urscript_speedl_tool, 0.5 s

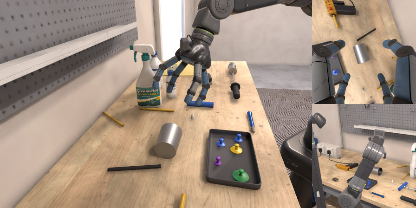R 47 248 542, -44 84 -31, -29 20 94, 122, tips 0 -69 147, 69 0 146, 0 69 146, -69 0 146. Camera 1332, -3 46 89, 100 6 0

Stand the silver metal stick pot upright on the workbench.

speedl(in_tool([-0.007, 0.001, 0.098, 0.42, 0.09, -0.48]), a=5)
rq_move(48)
set_thumb([0.000, 0.000, 0.000])
set_index([0.000, 0.000, 0.000])
set_middle([0.000, 0.000, 0.000])
set_ring([0.000, 0.000, 0.000])
